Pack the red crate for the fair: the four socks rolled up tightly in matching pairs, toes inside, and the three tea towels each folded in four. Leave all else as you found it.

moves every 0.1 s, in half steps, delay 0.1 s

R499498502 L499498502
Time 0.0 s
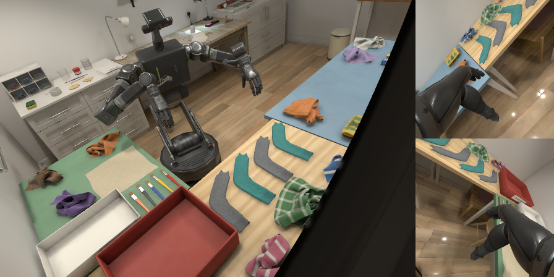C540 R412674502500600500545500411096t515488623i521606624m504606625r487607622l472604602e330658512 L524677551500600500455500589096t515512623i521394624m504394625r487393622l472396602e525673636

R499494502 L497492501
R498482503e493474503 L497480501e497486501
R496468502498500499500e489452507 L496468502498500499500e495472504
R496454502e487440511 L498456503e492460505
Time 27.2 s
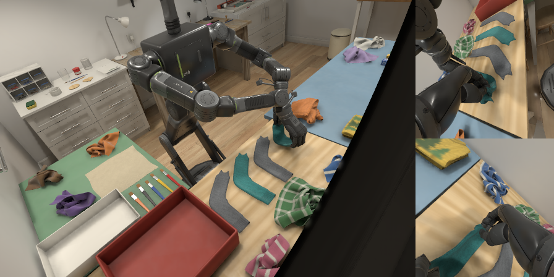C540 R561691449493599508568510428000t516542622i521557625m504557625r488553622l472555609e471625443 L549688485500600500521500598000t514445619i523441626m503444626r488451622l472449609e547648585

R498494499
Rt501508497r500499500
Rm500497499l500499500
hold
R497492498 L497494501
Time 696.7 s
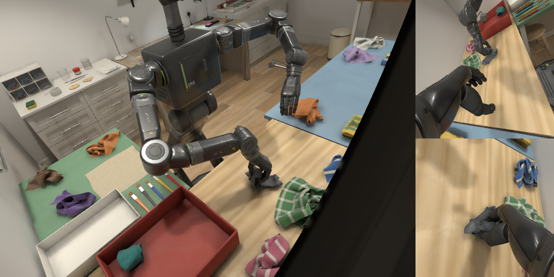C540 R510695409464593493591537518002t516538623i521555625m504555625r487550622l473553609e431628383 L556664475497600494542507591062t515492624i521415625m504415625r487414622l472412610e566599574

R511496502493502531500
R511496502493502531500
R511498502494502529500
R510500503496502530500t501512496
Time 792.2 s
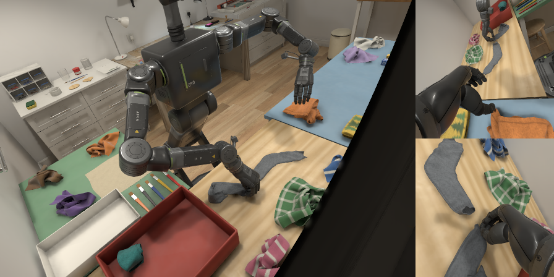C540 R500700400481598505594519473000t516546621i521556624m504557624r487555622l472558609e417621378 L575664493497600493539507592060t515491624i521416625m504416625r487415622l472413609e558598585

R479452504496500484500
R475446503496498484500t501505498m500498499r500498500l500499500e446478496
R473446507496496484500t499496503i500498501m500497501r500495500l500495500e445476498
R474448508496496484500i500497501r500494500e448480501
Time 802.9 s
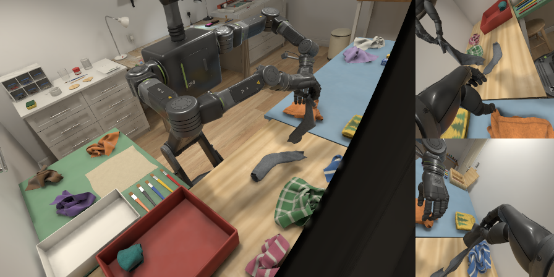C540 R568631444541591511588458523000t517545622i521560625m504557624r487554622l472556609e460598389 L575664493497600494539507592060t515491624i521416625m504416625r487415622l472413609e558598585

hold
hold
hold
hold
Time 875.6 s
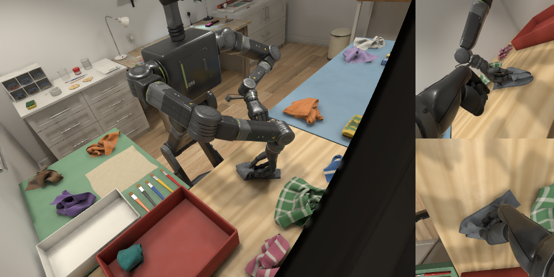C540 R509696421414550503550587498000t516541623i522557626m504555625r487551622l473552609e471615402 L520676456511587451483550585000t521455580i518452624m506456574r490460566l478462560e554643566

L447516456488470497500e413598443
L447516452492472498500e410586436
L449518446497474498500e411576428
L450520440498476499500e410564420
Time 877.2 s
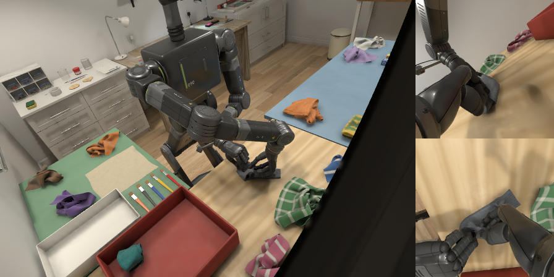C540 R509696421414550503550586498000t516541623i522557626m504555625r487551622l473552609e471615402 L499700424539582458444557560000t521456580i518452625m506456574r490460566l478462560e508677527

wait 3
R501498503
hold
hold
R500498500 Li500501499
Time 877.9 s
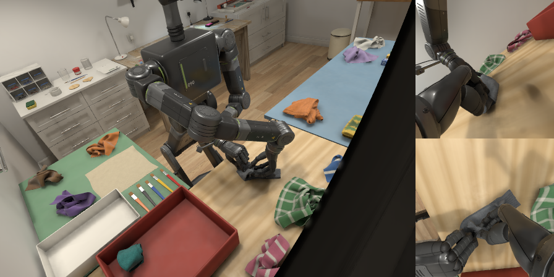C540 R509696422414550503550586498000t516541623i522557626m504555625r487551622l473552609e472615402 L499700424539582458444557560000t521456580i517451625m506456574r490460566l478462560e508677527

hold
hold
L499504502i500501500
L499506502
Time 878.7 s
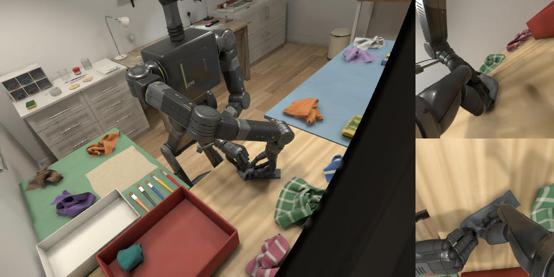C540 R509696422414551503551586498000t516541623i522557626m504555625r487551622l473552609e471615401 L499700424539582458444557560000t521456580i517452624m506456574r490460566l478462560e508677527

R503494499500500488500t499490501i499506500m500508500r500511500l499513500 Li501507497
R505496499501500487500t499487501i500508500m500509500r501508499l500512500 Li501508497
R510498499499500486500t499487501i500508500m501509501r500509500 Li501508497
R514500499498500487500t500494500i500504500m500504500l501505500 Li501507497
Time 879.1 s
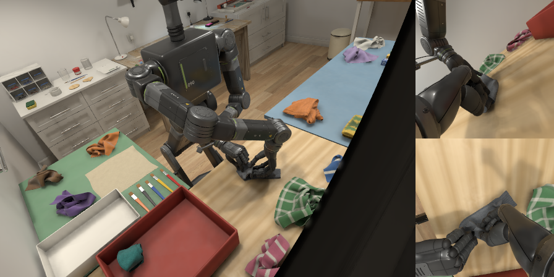C540 R510695421419558503558581498013t515534624i521561626m504562625r487560621l472563609e469613398 L499701424539582458444557560000t521456580i518456622m506456574r490460566l478462560e508677527

R518500501500500488500t500499500m500501500
R521500501500500488500i500499500m500499500l500501500
R523498500499502490500
R524492498499504490500 Li500502499
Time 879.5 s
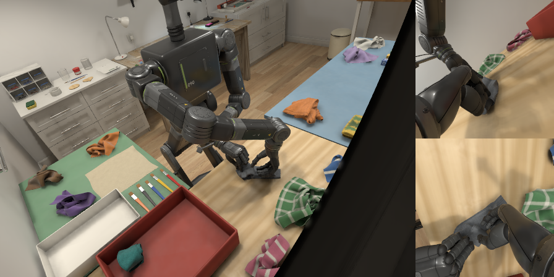C540 R514696421424565503565576498022t515528624i521565626m504565625r487565621l473568609e468612397 L499701424539582458444557560000t521456580i519461621m506456574r490460566l478462560e508677527

R524482498500504488500
R523470497499504486500e495476490 Li500501500
R517456499498504485500e485464482
R511448497499506483500e486462477 L499500502i500501500
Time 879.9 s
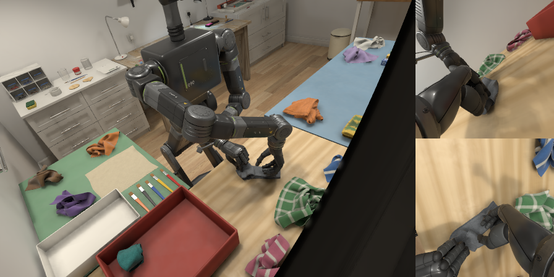C540 R520693421430571504571570496021t515528625i521565626m504565625r487565621l472567609e468610397 L499701424539582458444557560000t521456580i519461621m506456574r490460566l478462560e508677527

R505464499 Li500499500
Li500499500
Li500499500
Li500498500
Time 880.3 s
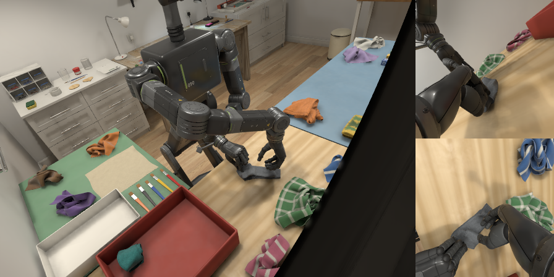C540 R522686420436577506576564493021t515528625i521565626m504565625r487565621l472567609e465605393 L499701424539582458444557560000t521457580i518457623m506456574r490460566l478462560e508677527

Li499497500
hold
L497492501i499497501
L493480503i499496501
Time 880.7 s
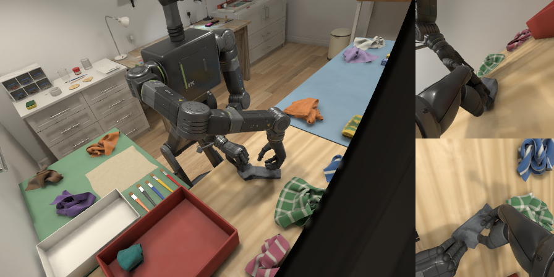C540 R522686420436576506576565493021t515528625i521565626m504565625r487565621l472567609e465605394 L499701424539582458444557560000t521457580i518456623m506456574r490460566l478462560e508677527

L490466508500502500500e503498499
L488456512i500499500e503498502
L492452521500508500500i500498501e515498514
L499454532500516500500i500498501e534494532
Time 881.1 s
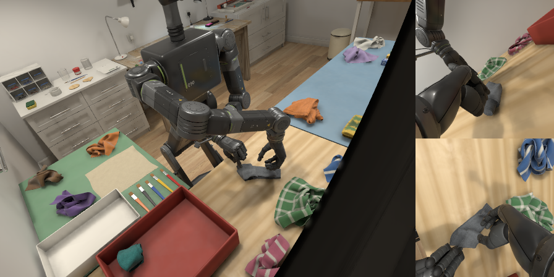C540 R522686420436576506576565493021t515528625i521565626m504565625r487565621l472567609e465605394 L497693426538582458445557561000t521456580i518455623m506456574r490460566l478462560e508677527

L514456543500522500500i500498501e557488548
L526460553500526500500i499498501
R499498502500500496500t500497500i500503500m500503500r500503500l500503500 L537466559500526500500
R497494501499498490500 L543470561498524499500
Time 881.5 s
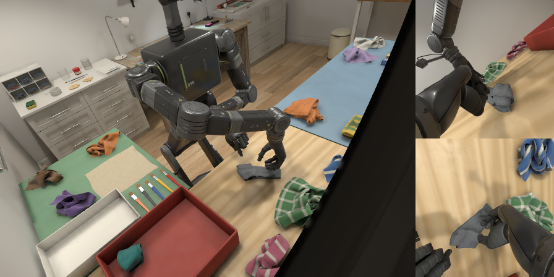C540 R522686420436577506576564493021t515528625i521565626m504565625r487565621l472567609e465605394 L500685435530582452456557569000t521456580i517453624m506456574r490460566l478462560e519675537

R493490500499496483500t500496500i500505500m500505500r500505500l500505500 L544474555500526500500i500499500e592444572
R489488503499496478500t500496500i500504500m500504500r500504500l500504500 L544480547502528501500e596432565
R484488504500496472500t500496500i500504500m500504500r500504500l500504500 L547482542504530500500e595418564
R481488505500494469500t500495500i500505500m500504500r500505500l500504500 L549486543506532501500e589404565
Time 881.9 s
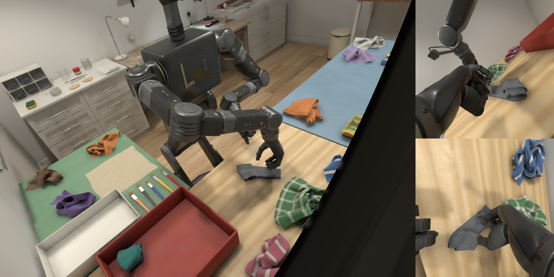C540 R521685421446584503584554495031t515524625i521570626m504570625r487570622l472572609e460603390 L510680446520583448470556577000t521456580i518454624m506456574r490460566l478462560e538664552

R478488505499494467500 L549486543506532501500i500498501e579394566
R475492506499494467500m500503500l500503500 L550488544506532501500e566386565
R471494506499494467500 L550490542506530501500e552388561
R469496505501496468500 L546492540504528500500e535398551
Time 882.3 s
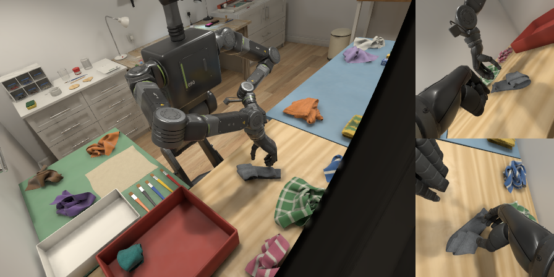C540 R517683422468595500595532498039t514520625i521574626m504574625r487575622l472576609e449600383 L520677456508585448489552584000t521456580i518453624m506456574r490460566l478462560e554642566

R467498504501496468500 L539494533503524502500
R467500504501496468500 L529496525503518502500
R463504503501496468500 L518498513502512501500
R455512501501498468500 L507498504
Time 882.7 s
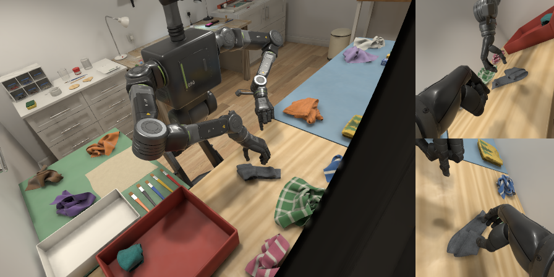C540 R512684423492600500600508501040t514520625i521574626m504575625r487575622l472577609e434605377 L528677462499587450502550587000t521456580i518452625m506456574r490460566l478462560e559624575

R452518499501500468500 L500498500
R453520497500500469500
R460520497501500475500
R467518497500500481500
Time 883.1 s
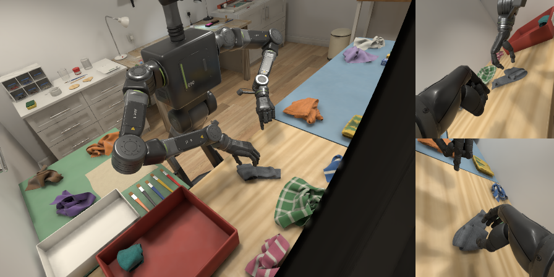C540 R503687423514599500599486502040t514520625i521574626m504575625r487575622l472577609e414616377 L528676463498586450503550586000t521456580i518452625m506456574r490460566l478462560e560622576

R479512499500500488500
R491504499
hold
hold
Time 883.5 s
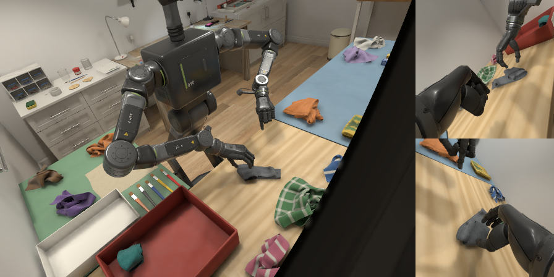C540 R499689422521598500598479502040t514520625i521574626m504575625r487575622l472577609e404621379 L528677463498586450503550586000t521456580i518452625m506456574r490460566l478462560e560622576

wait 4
R499500497
hold
hold
R500500500
Rt501498500i500502500m500502500r500502500l500502500
R496506502500494500500
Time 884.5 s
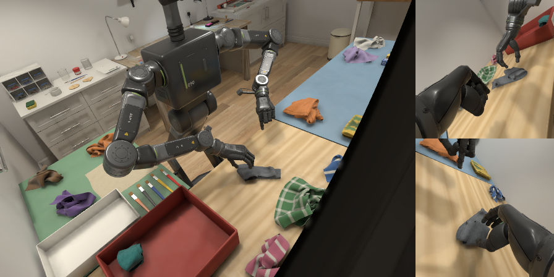C540 R499690422521598500598479502040t514520625i521574626m504575625r487575622l472577609e404621379 L528677463498586450503550586000t521456580i518452625m506456574r490460566l478462560e560622576

R492514502500486500500
R488524500501478498500t500499500
R490530501501474498500
R493534500499482497500
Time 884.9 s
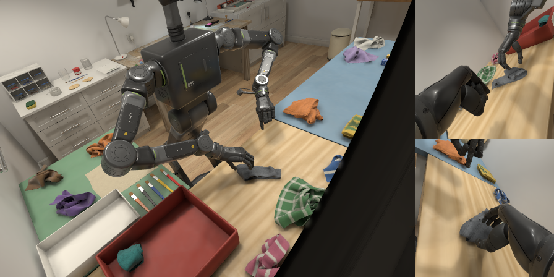C540 R498693423522598503597478513043t515518625i521576626m504577626r487577622l472579609e403620379 L528677463498586450503550586000t521456580i518452625m506456574r490460566l478462560e560622576

R497534501
R497528501501500498500e499518506
R500520500502500497500t500502500i500498500m500497500r500498500l500498500
R500510500500500496500t500505499i500497499m500498499r500494500l500494500
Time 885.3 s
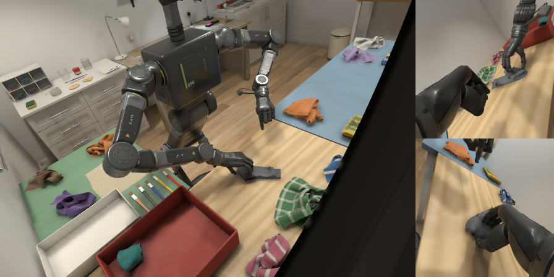C540 R497700423523597504595477519044t515518625i521576626m504577626r487577622l472579609e403623379 L528677463498587450503550586000t521456580i518452625m506456574r490460566l478462560e560622576

R500504500500500496500t500503500i500497500m500498500r500498500l500499500
R501500498501500494500t500502500r500495500l501495500
R503500499501500494500t500506499i500496500m500498500l501496500
R503500499501500494500t501513498i499493499m500496499r500495500l500495500
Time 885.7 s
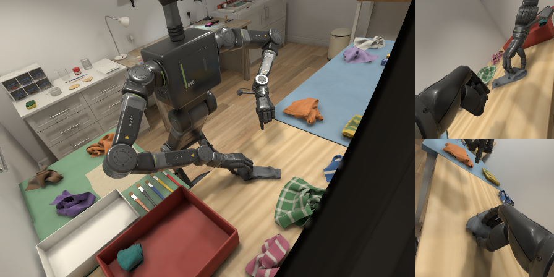C540 R498701423527596505594473519038t515521624i521573626m504574625r487572622l472574609e402626381 L528677463498586450503550586000t521456580i518452625m506456574r490460566l478462560e559622576

R503500499502500492500t501515497i499492498m500495499l500497500
R503500499502500489500t501512497i500493498m500495499r500497500l500497500
R503500499502500489500t500508498i500494499m500495499r500496500l500496500
R502498501501500491500t500505499m500496500l500496500
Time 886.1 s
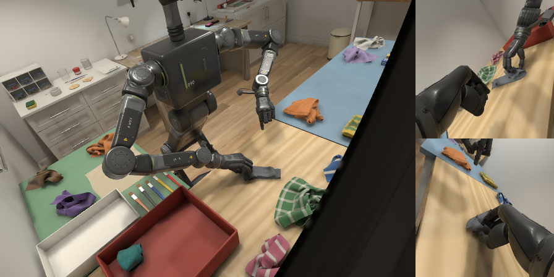C540 R499701423533594506593467518016t516536621i521565624m504569624r487567622l473569609e398629383 L528677463498586450503550586000t521456580i518452625m506456574r490460566l478462560e560622576

R500498500502500492500i500497500m500497500r500497500
R500498500503500490500t500504500i500496500m500497500r500497500l500497500
R501498498502500489500t500504499m500497499r500497500l500497500
R500498500502500489500t500504499i500496499m500496500r500497500l500497500
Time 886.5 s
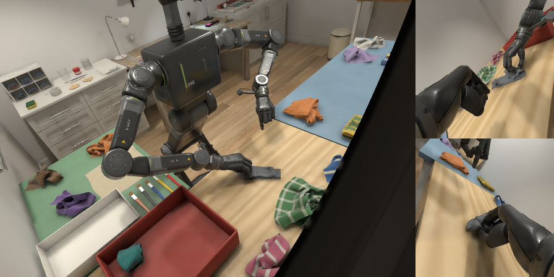C540 R499701424539592508590461518009t516539621i521562624m504565624r487563622l472565609e394633385 L528677463498586450503550586000t521456580i518452625m506456574r490460566l478462560e560622576

R500498500503500488500t500505499i500495499m500496500r500497500l500497500
R502498501504500486500
R501498498502500485500i500495499r500498500l500498500
Rt500506498i500494498m500497499r500497500l500497500
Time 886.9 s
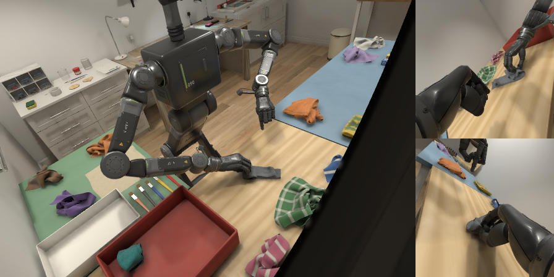C540 R500700424547588510586452517006t516540622i521561624m504562624r487560622l472562609e389639390 L528677463498586450503550586000t521456580i518452625m506456574r490460566l478462560e560622576

hold
Rm500497499
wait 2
Rt500507498i499494499
hold
Rm500497500
Rt500508498i500493498m500496500r500499500l500499500
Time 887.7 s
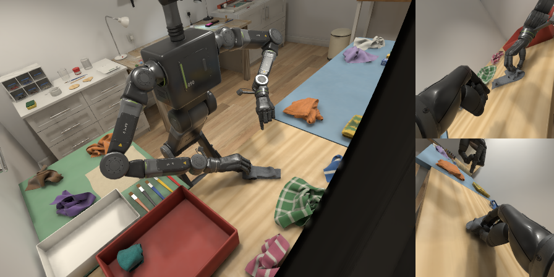C540 R500700424549587509585450517005t516540622i521560625m504561625r487557622l472559609e387641393 L528677463498586450503550586000t521456580i518452625m506456574r490460566l478462560e560622576

Rm500496499r500498500l500498500
Ri500492498m500496499
R503494499500502504500t500509497m500496499r500498500l500498500
R504492500499502509500i499491497m501495498
R508488498497502517500t501510496r500498500l500498500
R508486498496504523500
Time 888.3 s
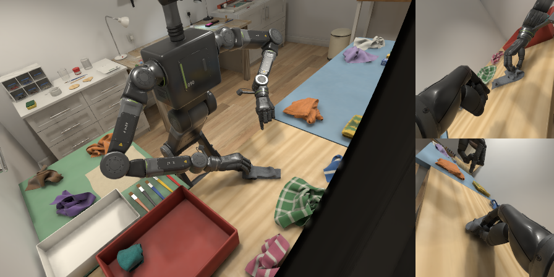C540 R500699424547588509587453516004t516540623i521559625m504559625r487555622l472557609e389639391 L528676463498586450503550586000t521456580i518452625m506456574r490460566l478462560e559622576

R511484497495504527500
R510484499496504530500e579428454
R513484498496504530500
R513484498495506532500m500496499
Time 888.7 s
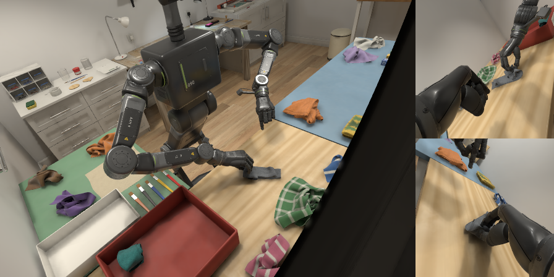C540 R502697423530595505594470515004t516540623i520559625m504559625r487554622l472555609e403626381 L528677463498586450503550586000t521456580i518452625m506456574r490460566l478462560e560622576

R513484498497506533500
R512484500498506531500
R513486498498508531500
R514486499498508531500
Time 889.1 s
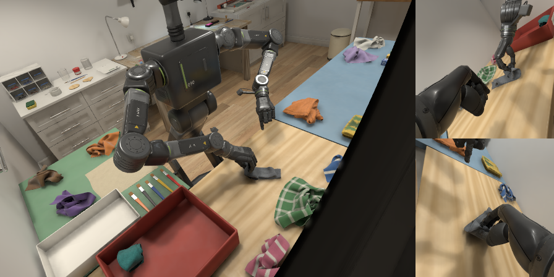C540 R503694423507600501599493511004t516540623i520559625m504558625r487554622l472555609e419613376 L528677463498587450503550586000t521456580i518452625m506456574r490460566l478462560e559622576

R515486498498508531500
R514488499496508530500
R514490499499508529500
R514494499499508529500e571456522
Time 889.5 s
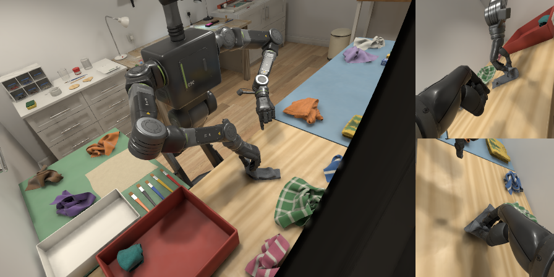C540 R506692422485599499599515505003t516540623i520558625m504558625r487554622l472555609e435602377 L528677463498587450503550586000t521456580i518452625m506456574r490460566l478462560e559622576

R514496497499508529500e565464523
R514498497500508531500
R513498498502508532500
R515496498503508530500
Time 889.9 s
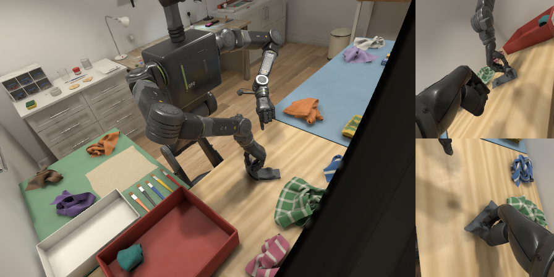C540 R508691422463593501593537499003t516540623i520558625m504558625r487554622l472555609e448595382 L528677463498587450503550586000t521456580i518452625m506456574r490460566l478462560e560623576

R514500497501510529500 L498498499
R511500497500510531500e543522526
R510500499501508529500e535534523
R510500499502506524500e529530522
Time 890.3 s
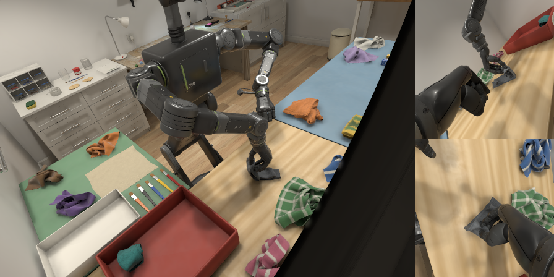C540 R510690422444582505582557494003t516540623i520558625m504558625r487554622l472555609e458597387 L528677463498587450503550586000t521456580i518452625m506456574r490460566l478462560e560623576

R507502497500504519500
R505502499501504514500
R503500499499502509500i500492498
hold
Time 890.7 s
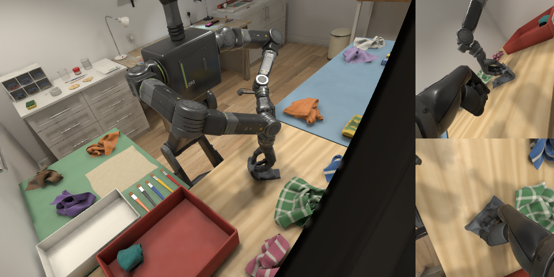C540 R512690422432573508572569492003t516540623i520558625m504558625r487554622l472555609e463602391 L528677463498587450503550586000t521456580i518452625m506456574r490460566l478462560e559622576

hold
Rt500511496r500499500
Rm500496498
hold
R498498499502502501500
